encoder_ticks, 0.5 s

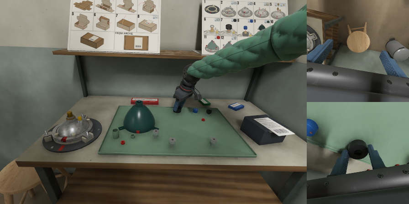R joints 63 39 -92 60 85 -48 -24, 939 -365 37, 21 17 -96, -71 70 -4, 45. L joints 19 70 -30 124 69 -92 42, 572 439 295, 0 0 -100, 0 100 0, 110. Torso joints 929. Base. Camera 257 -224 401, 90 -1 -44, 1 -100 3
2764,2488,1001,2734,3015,1507,1774,45,2266,2846,1706,3460,2832,996,2524,110,929,0,0,2048

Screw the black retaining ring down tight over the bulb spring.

2765,2633,1004,3016,2547,1713,2128,35,2267,2845,1706,3458,2832,996,2523,110,929,0,0,2048
